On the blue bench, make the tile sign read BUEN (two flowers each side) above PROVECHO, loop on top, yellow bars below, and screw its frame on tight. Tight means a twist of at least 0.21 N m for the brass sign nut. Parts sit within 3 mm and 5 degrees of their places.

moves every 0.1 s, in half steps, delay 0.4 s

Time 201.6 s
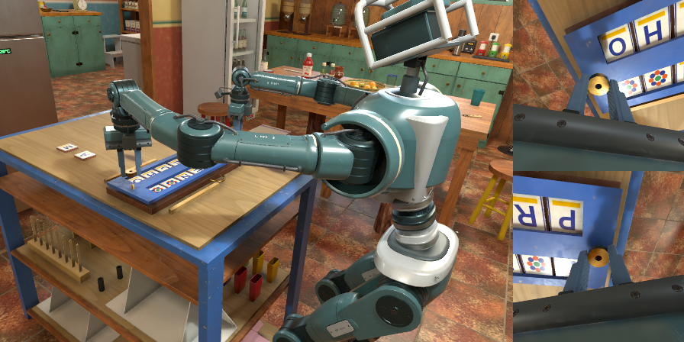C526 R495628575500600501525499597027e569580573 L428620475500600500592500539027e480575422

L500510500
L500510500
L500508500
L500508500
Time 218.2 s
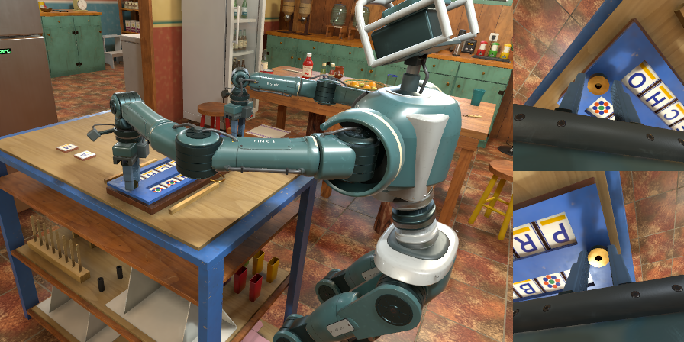C526 R495629575500600501559499581027e569580573 L429626473499600500482500598038e480578418

L500500500500386500500
L500500500501386502500
L500500500501386502500
Re498500501 L500500500501384502500e499494498
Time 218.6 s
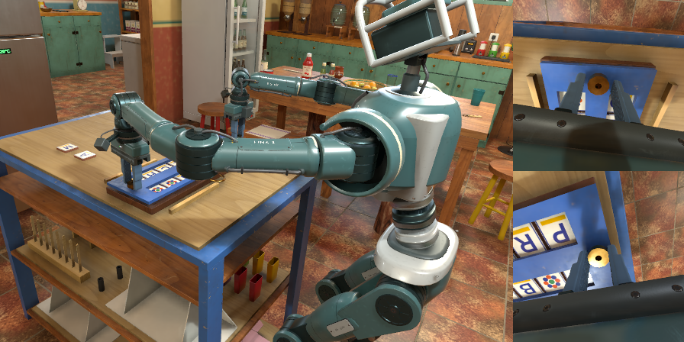C526 R495629575500600501559499581027e569580573 L429626473500600500408499539038e480578418

L500500500500384500500
L500498500500386500500
L500498500500386500500
L502502499501412502500
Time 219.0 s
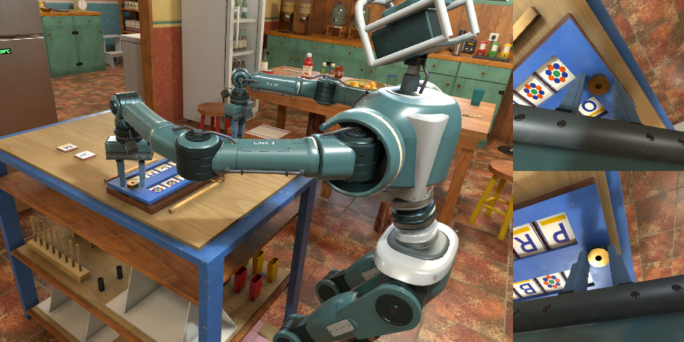C526 R495629575500600501559499581027e569580573 L429626473499600500411499455038e480578418

L500502500501458502500
hold
hold
hold
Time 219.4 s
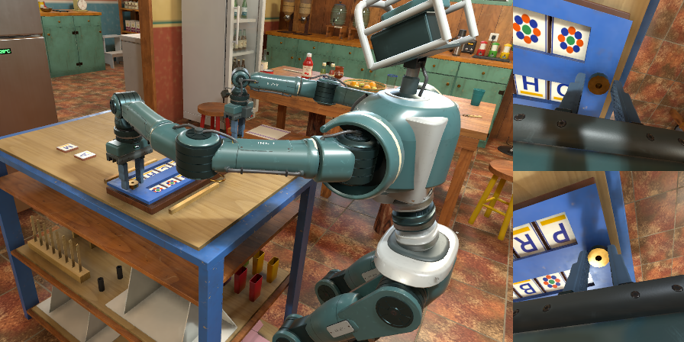C526 R495629575500600501559499581027e569580573 L429626473499600500465500406038e480578418

L500500500500500500480
hold
hold
hold
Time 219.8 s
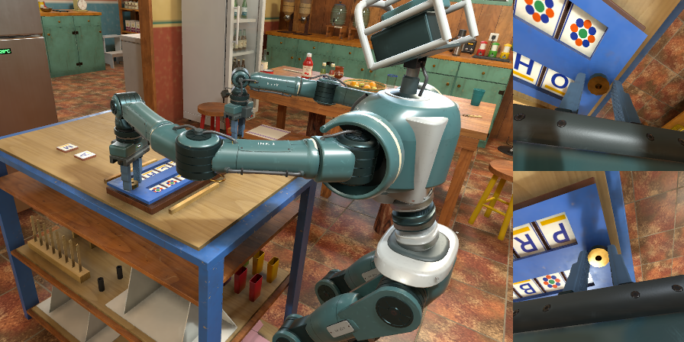C526 R495629575500600501559499581027e569580573 L429626473499600500474500403038e480578418

L500500500500508500500
L500500500500524500500
L500500500500534500500
L500500500499536498500
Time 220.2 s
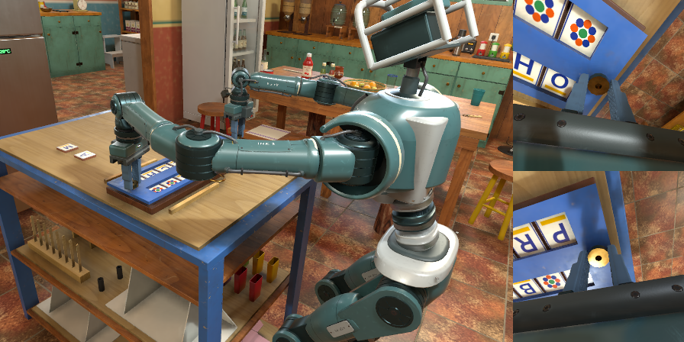C526 R495629575500600501559499581027e569580573 L429626473499600500474500403029e480578418

L500500500499536498500
L500500500500534500500
L500500500500534500500
L500500500500536500500
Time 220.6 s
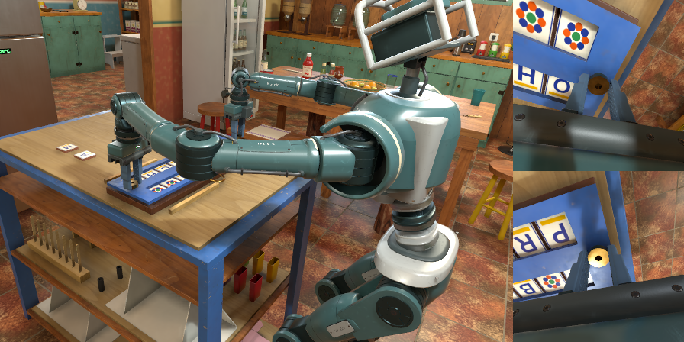C526 R495629575500600501559499581027e569580573 L429626473499600500454500411029e480578418

L500500500500536500500
L500500500500536500500
L500500500500536500500
L500500500500536500500
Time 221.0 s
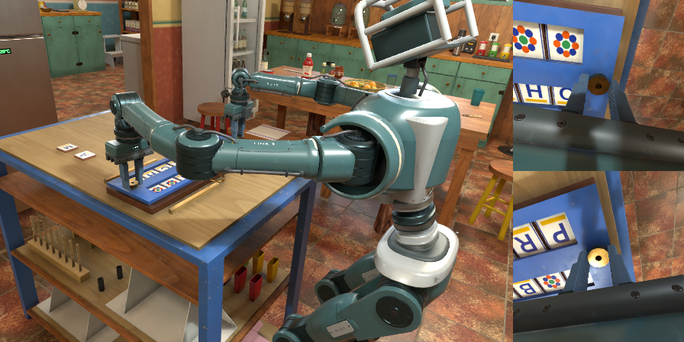C526 R495629575500600501559499581027e569580573 L429626473499600500432500427029e480578418

L500500500500534500500
L500500500500534500500
L500500500500536500500
L500500500500536500500
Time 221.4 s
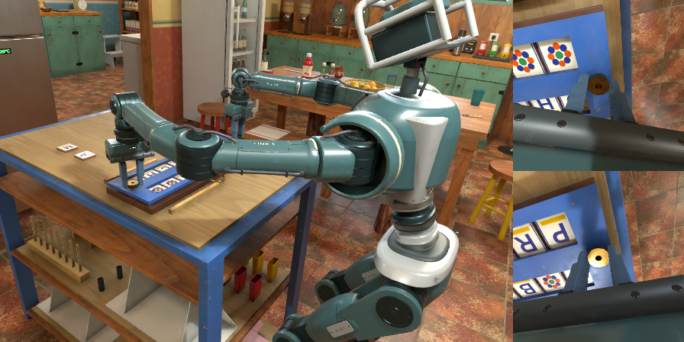C526 R495629575500600501559499581027e569580573 L429626473499600501413499452029e480578418

L500500500500534500500
L500500500500534500500
L500498500500536500500
L500498500500536500500
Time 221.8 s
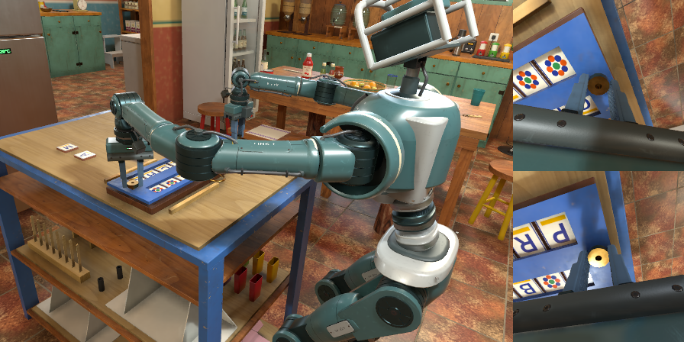C526 R495629575500600501559499581027e569580573 L429626473499600501403499477029e480578418

L500498500498536501500
L500498500498536501500
L500498500499536498500
L500498500500534500500
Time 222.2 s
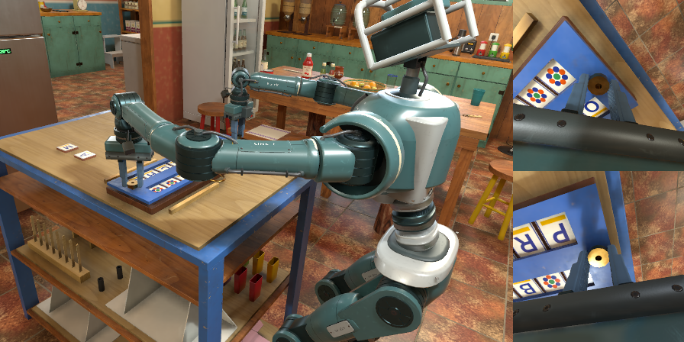C526 R495629575500600501559499581027e569580573 L429626473499600501400499501029e480578418

L500498500500534500500
L500498500500536500500
L500498500500536500500
L500498500500534500500
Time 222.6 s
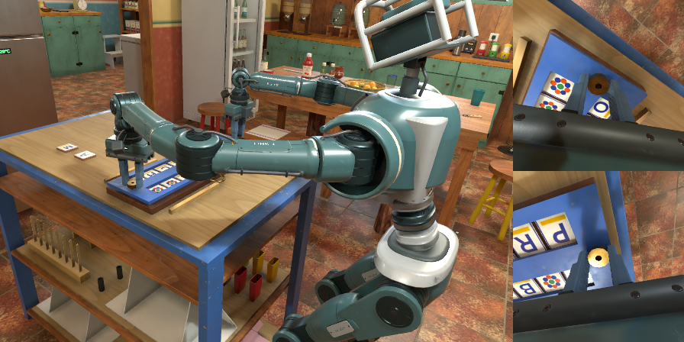C526 R495629575500600501559499581027e569580573 L429626473499600500404499528029e480578418

L500498500500526500500
L500498500500512500500
hold
hold
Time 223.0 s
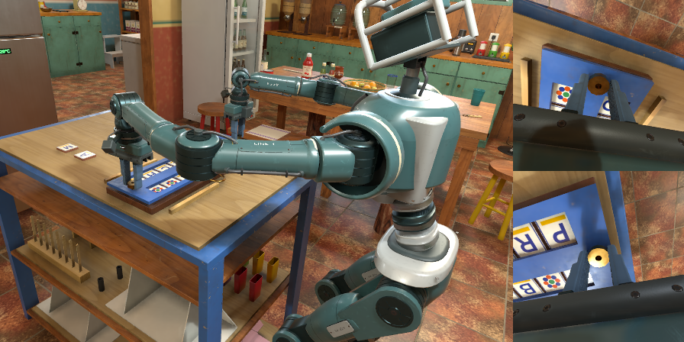C526 R495629575500600501559499581027e569580573 L429626473499600501415499552029e480578418

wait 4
L500496500500514500500
L500496500500526500500
L500496500500518500500
hold
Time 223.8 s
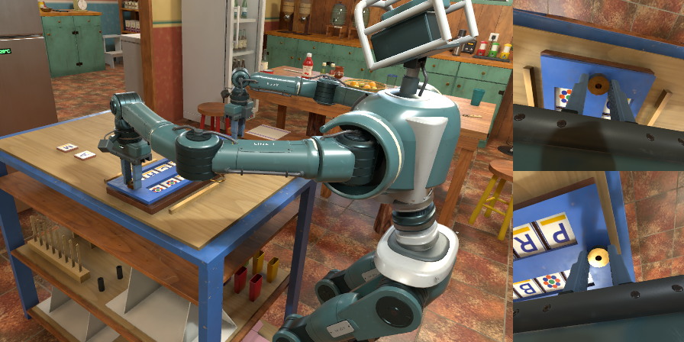C526 R495629575500600501559499581027e569580573 L429626473499600501418499557029e480578418

hold
L500496500500500500510
L500496500500500500509
hold
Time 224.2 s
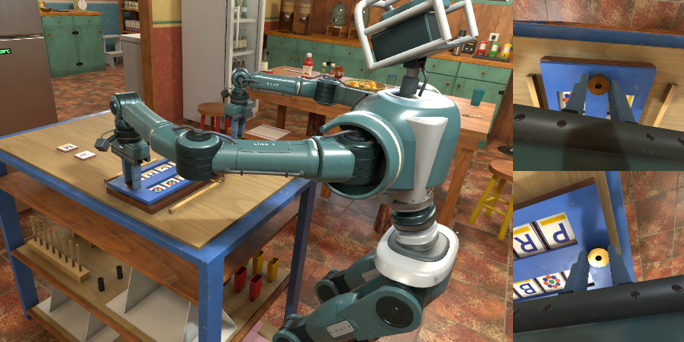C526 R495629575500600501559499581027e569580573 L429626473499600501425499567029e480578418

hold
hold
hold
hold
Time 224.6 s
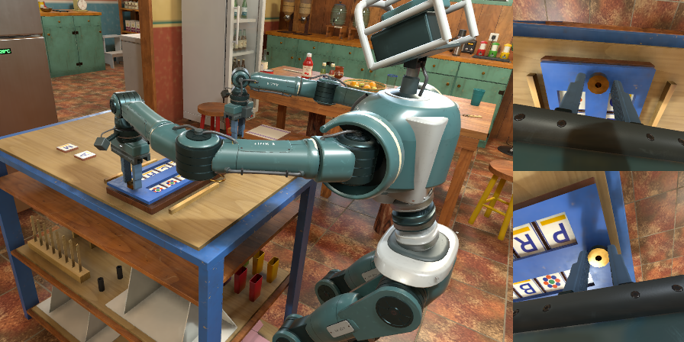C526 R495629575500600501559499581027e569580573 L429626473499600501425499567038e480578418

L500502500
L500504500
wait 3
L500500500500500500480
hold
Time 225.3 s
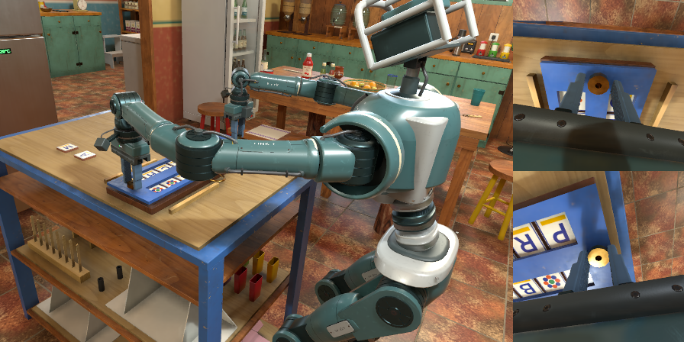C526 R495629575500600501559499581027e569580573 L429626473499600501425499567038e480578418

hold
hold
L500500500500508500500
L500500500500522500500
L500500500500532500500
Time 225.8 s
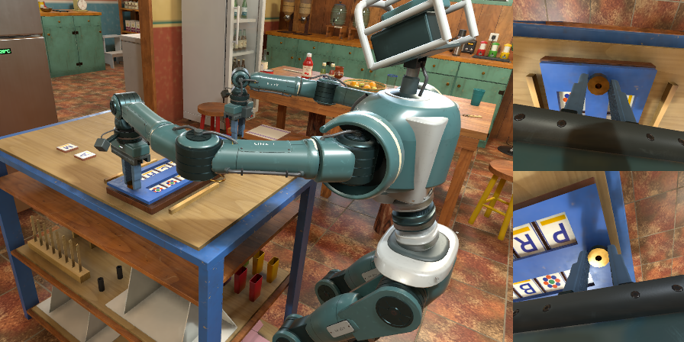C526 R495629575500600501559499581027e569580573 L429626473499600501425499567029e480578418

L500500500500536500500
L500500500500536500500
L500500500498534501500
L500500500498534501500
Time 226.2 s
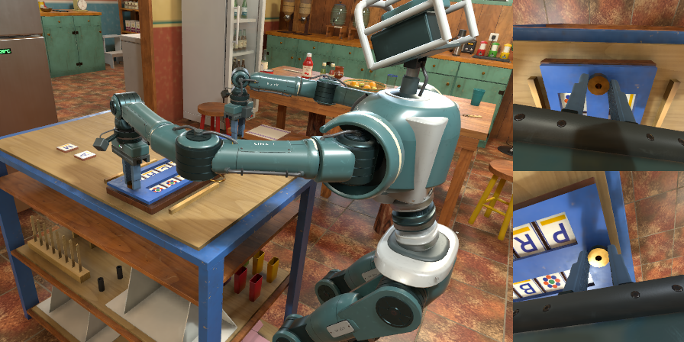C526 R495629575500600501559499581027e569580573 L429626473499600501433499574029e480578418

L500500500500534500500
L500500500499534498500
L500500500499536498500
L500500500500534500500e502494499
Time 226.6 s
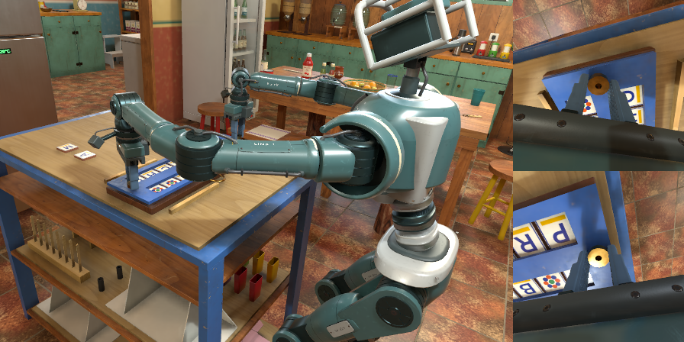C526 R495629575500600501559499581027e569580573 L429626473499600500455499589029e480578418

L500500500500534500500
L500500500500534500500
L500500500500534500500
L500500500500534500500
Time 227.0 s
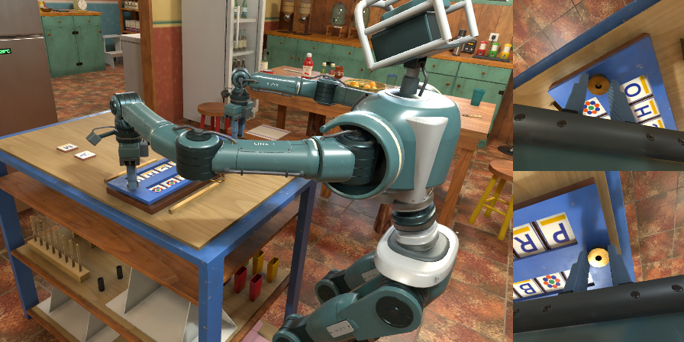C526 R495629575500600501559499581027e569580573 L429626473499600501481499598029e480578418

L500500500500534500500
L500500500500534500500
L500500500498534501500
L500500500498534501500
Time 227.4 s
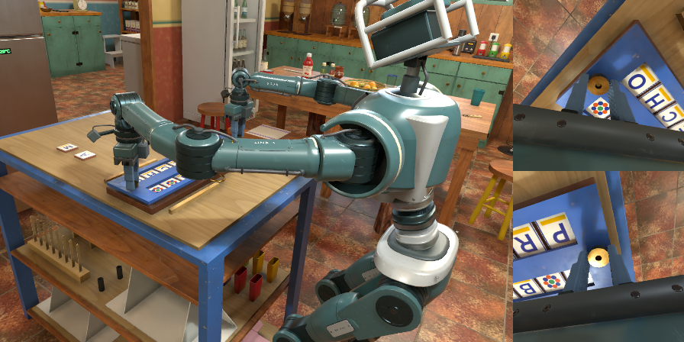C526 R495629575500600501559499581027e569580573 L429626473499600501507499600029e480578418

L500500500499534498500
L500500500499528498500
hold
hold
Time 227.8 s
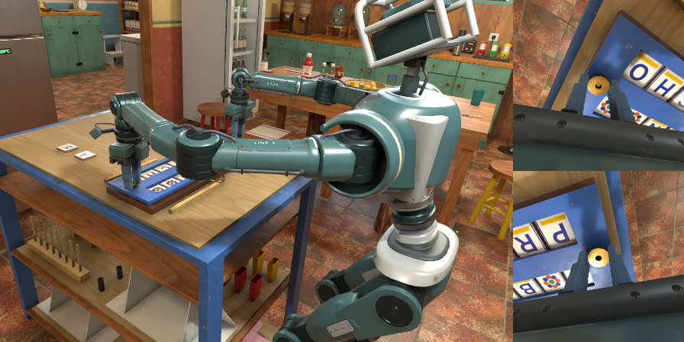C526 R495629575500600501559499581027e569580573 L429627473499600501533500595029e480578418

hold
L500500500500514500500
L500500500500524500500
L500500500500518500500
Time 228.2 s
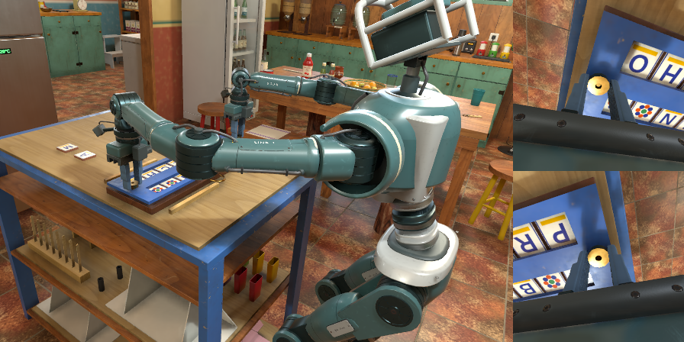C526 R495629575500600501559499581027e569580573 L429627473500600501547500588029e480578418

hold
hold
R500500500500516500500
R500500500500536500500
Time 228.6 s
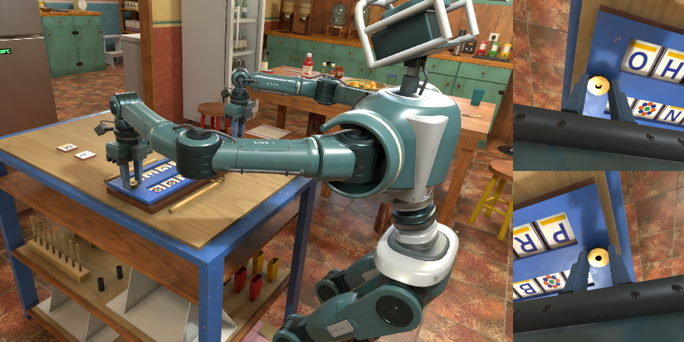C526 R495629575500600501559499581027e569580573 L429627473500600501557500582029e480578418

R500500500500566500500
R500500500498592501500e497510499
R500500500499602503500
R500500500501604502500
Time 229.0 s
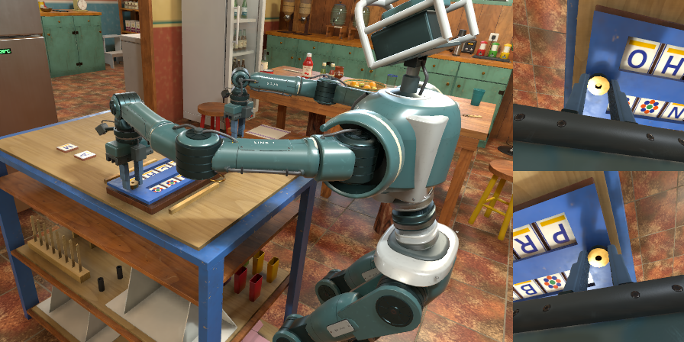C526 R495629575500600501566499575027e569580573 L429627473500600501558500582029e480578418

R500500500501604502500
R500500500499606503500
R500500500499606503500
R500500500501606502500
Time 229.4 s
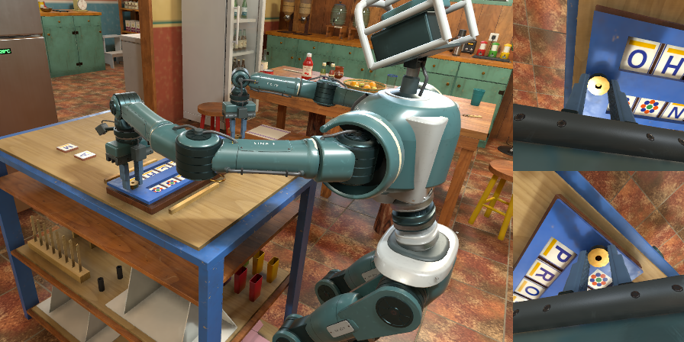C526 R495629575500600501599499517027e569581573 L429627473500600501557500582029e480578418

R500500500501604502500
R500500500501604502500
R500500500501604502500
R499500498501604502500
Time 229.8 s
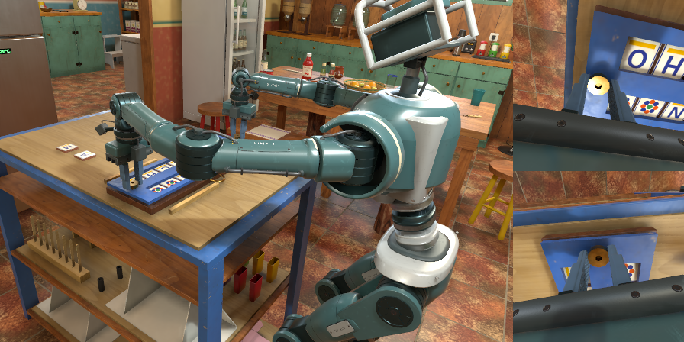C526 R495629575500600501574500432027e569582573 L429627473500600501557500582029e480578418

R499500498501606502500
R499500498501606502500e499510498
R499500498501606502500
R499500498499604503500
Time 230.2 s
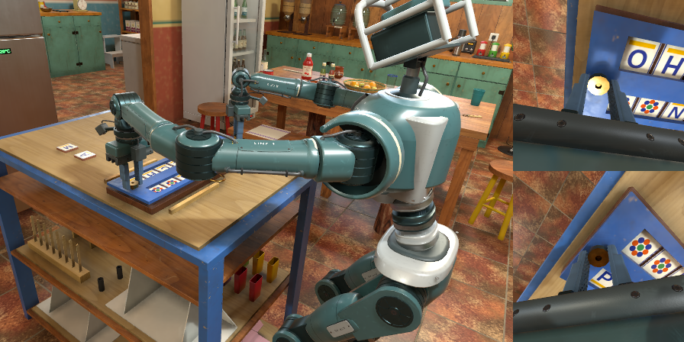C526 R495629575500600501514501401027e569583573 L429627473500600501557500582029e480578418

R499500498499604503500
R499500498498606501500
R499500498498606501500
R499500498499604503500
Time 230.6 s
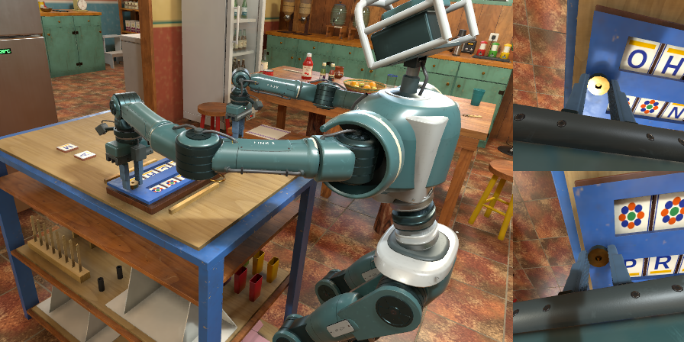C526 R495629575500600501431501428027e569584573 L429627473500600501557500582029e480578418

R500500500499606503500
R500500500499606503500
R500500500499606503500
R500500500499604503500e498516496
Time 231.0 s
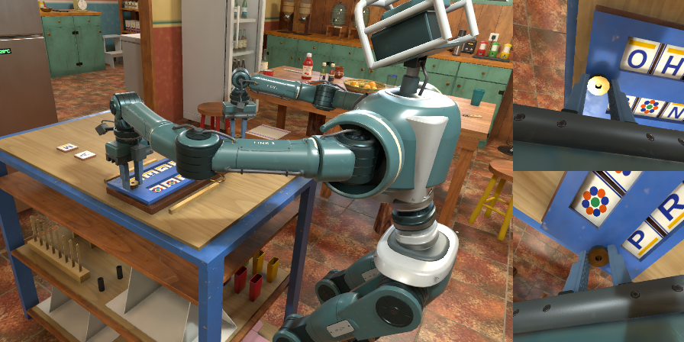C526 R495629575500600502400500500027e569585572 L429627473500600501557500582029e480578418

R500500500499604503500
R500500500498598501511
R500500500498562501500
R500500500500522500500
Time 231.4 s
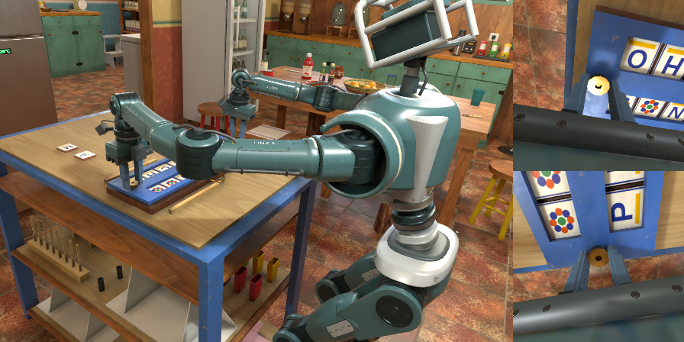C526 R495629575500600501424499565027e568587572 L429627473500600501557500582029e480578418

hold
R498500501500492500500
R501500502500452500500
R503500501500410500500
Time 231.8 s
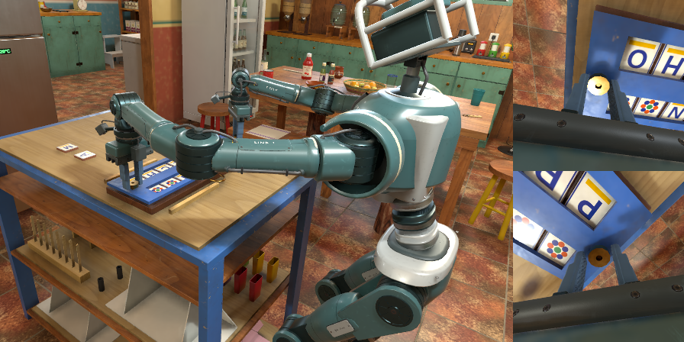C526 R495629575500600501471499596038e568588571 L429627473500600501557500582029e480578418

R501500502500392500500
R500500500500390500500
R500500500502390499500
R500500500502388499500
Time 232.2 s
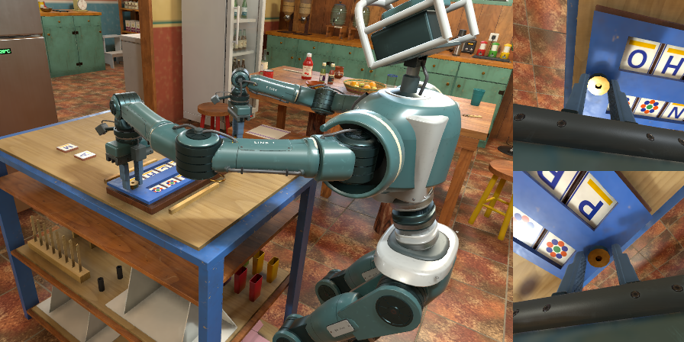C526 R495629575500600501440499580038e568588572 L429627473500600501557500582029e480578418

R500500500500388500500
R500500500500388500500
R500500500502390499500
R499500498500390500500
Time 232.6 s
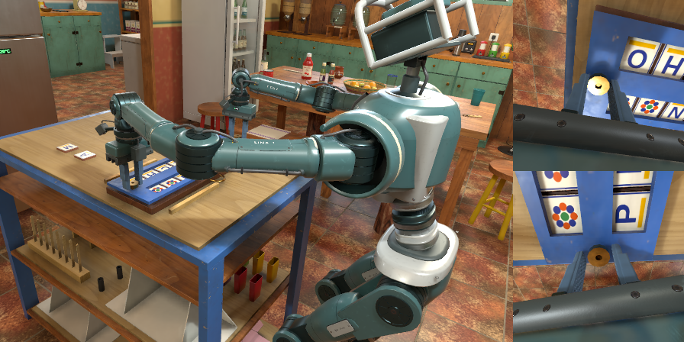C526 R495629575500600501402500518038e569586572 L429627473500600501557500582029e480578418

R500500500500388500500
R501500502500388500500
R500500500502390499500
R500500500502390499500
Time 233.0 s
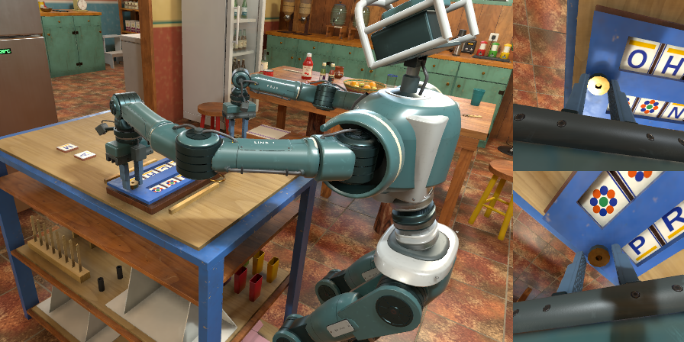C526 R495629575500600501421501438038e569584573 L429627473500600501557500582029e480578418

R500498500500388500500
R498500501500388500500
R498500501502390499500
R500500500501396497500
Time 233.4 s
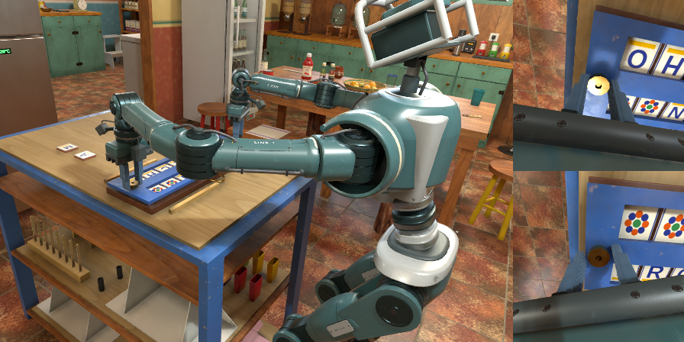C526 R495629575500600501494501400038e569583573 L429627473500600501557500582029e480578418

R502500499499436498500
R500500500500478500500
hold
R500500500
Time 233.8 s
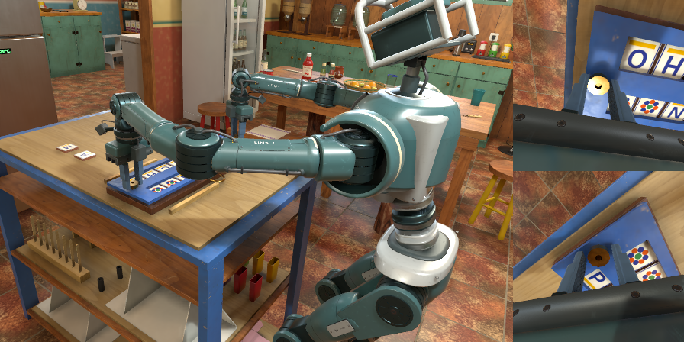C526 R495629575500600501571501429038e569581573 L429627473500600501557500582029e480578418

R500500500500500500480
hold
hold
hold
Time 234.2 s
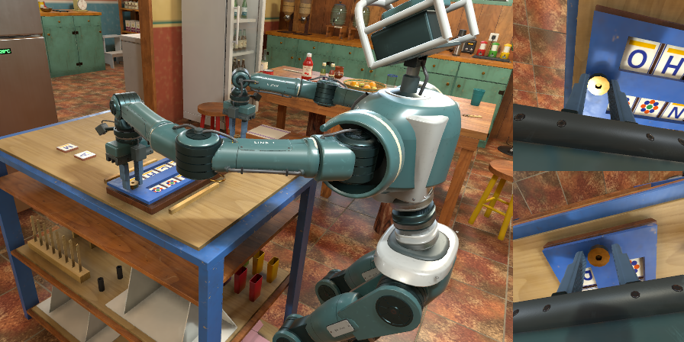C526 R495629575500600501583501444038e569581573 L429627473500600501557500582029e480578418

R500500500500508500500
R500500500498544501500
R500500500498580501500
R500500500500596500500e501512497
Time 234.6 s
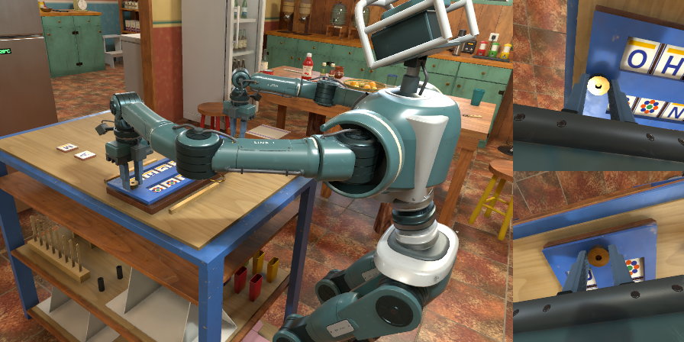C526 R495629575500600501583501444029e569581573 L429627473500600501557500582029e480578418

R500500500500600500500
R500500500500600500500
R500500500500602500500
R500500500498602501500
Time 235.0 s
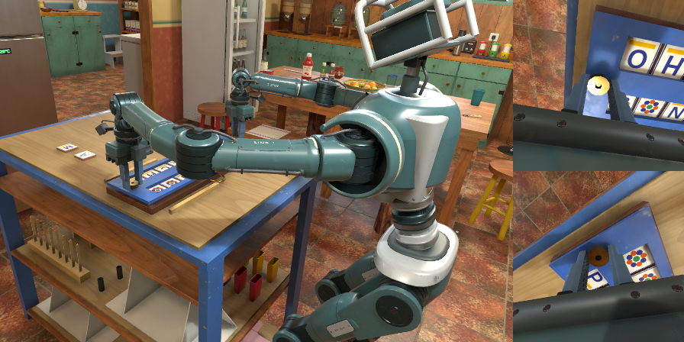C526 R495629575500600501545501411029e569583573 L429627473500600501557500582029e480578418

R500500500499600503500
R500500500501600502500
R500500500500600500500
R500500500498602501500
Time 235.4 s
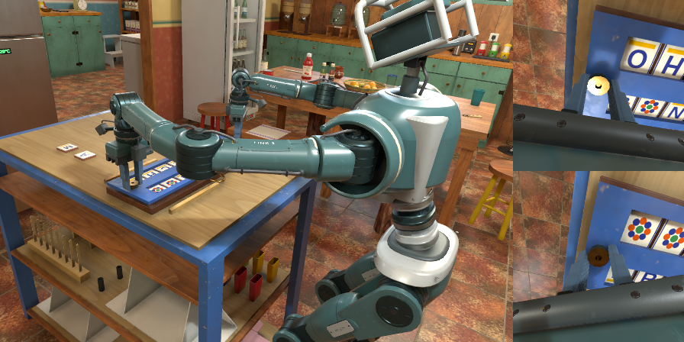C526 R495629575500600501470501405029e569584573 L429627473500600501557500582029e480578418

R500500500498602501500
R500500500500600500500
R500500500500600500500
R500500500498600501500
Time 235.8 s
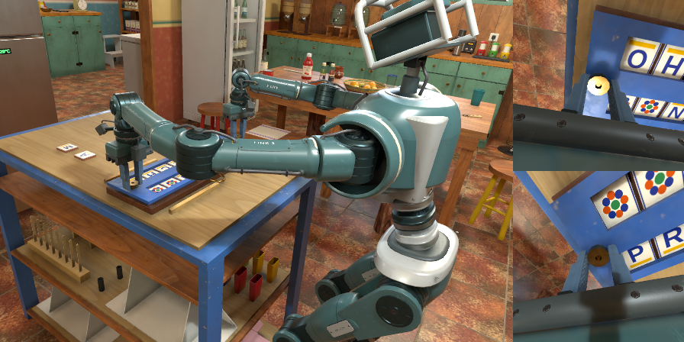C526 R495629575500600501412501452029e569585572 L429627473500600501557500582029e480578418

R500502500501600502500
R500502500501602502500
R500500500498594501510e498512496 L500500500500500500510
R500500500500558500509 L500500500500500500509
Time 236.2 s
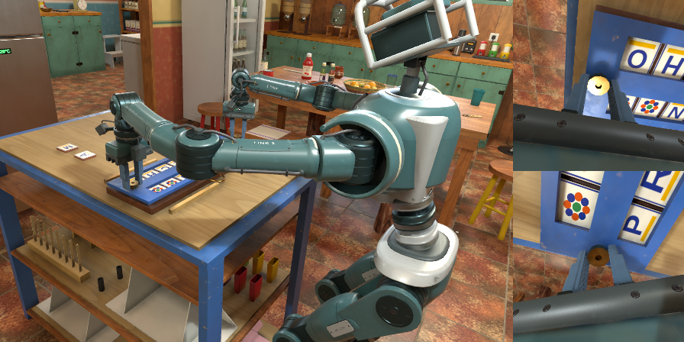C526 R495629575500600501404500526029e569586572 L429627473500600501557500582029e480578418

R500500500500520500500
hold
R500502500500492500500 L500500500500492500500
R500500500500454500500 L500500500500450500500
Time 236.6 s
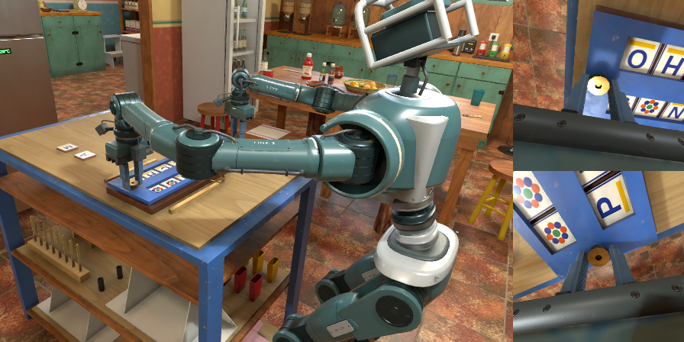C526 R495629575500600501439499579038e568587571 L429627473500600501558500582038e480578418

R500500500500412500500 L500500500500408500500
R500500500500394500500 L500500500501390502500
R500500500500390500500 L500500500501384502500
R500498500502392499500 L500500500500384500500
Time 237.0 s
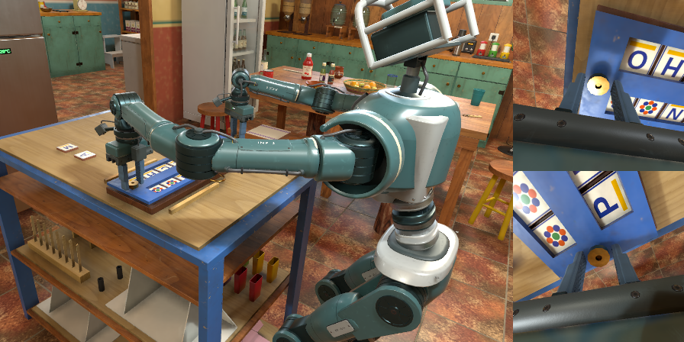C526 R495629575500600501428500569038e568587572 L429627473500600501543500590038e480578418

R500500500500392500500 L500500500500384500500e498494501
R500500500500390500500 L500500500500384500500
R500500500500390500500 L500500500503384501500
R500500500500390500500 L500502500501384502500
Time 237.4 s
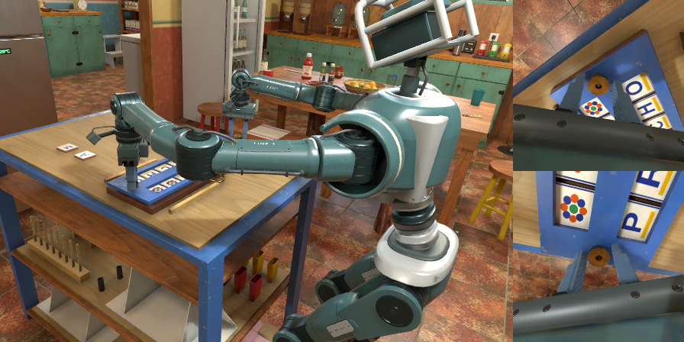C526 R495629575500600501401501484038e569585572 L429627473499600500450500587038e480578418

R500500500500392500500 L500500500500384500500
R500500500500392500500 L500500500502384499500
R498500501502392499500 L500502500501384502500
R498500501502392499500 L500502500501384502500
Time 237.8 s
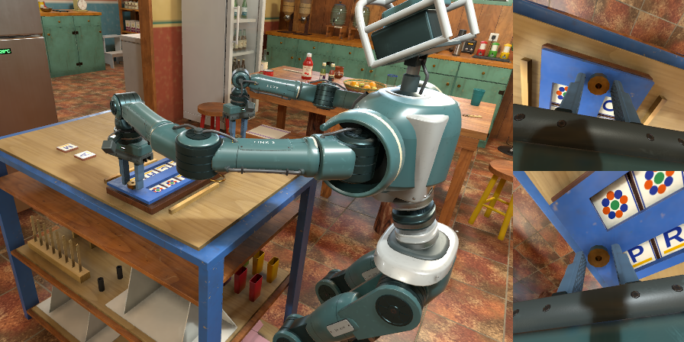C526 R495629575500600501437501422038e569584573 L429627473499600500404499527038e480578418

R500500500500390500500 L500500500500384500500
R500500500500390500500e501502502 L500500500500384500500
R500498500500390500500 L500500500501384502500e499496498
R500498500500392500500 L500500500501384502500
